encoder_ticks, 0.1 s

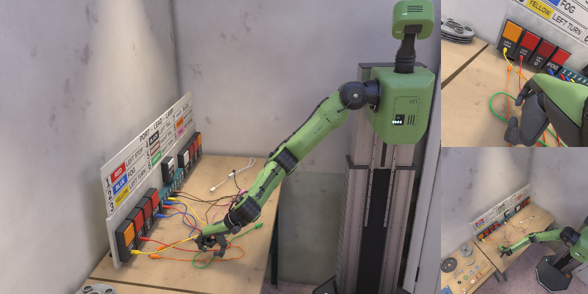R joints 14 45 63 -79 98, 417 -652 28, 10 -14 -98, -31 -95 10, 13, tips 17 27 106, 17 67 108, 7 43 74, -10 40 66. Torso joints 758. Base. Camera 1496 -434 877, -91 -14 -39, -13 99 -4
2208,2562,2764,1149,3163,13,17,27,106,17,67,108,7,43,74,-10,40,66,758,0,0,2048

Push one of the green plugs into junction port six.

2217,2560,2754,1151,3156,13,17,28,106,17,66,108,7,43,74,-10,40,66,758,0,0,2048
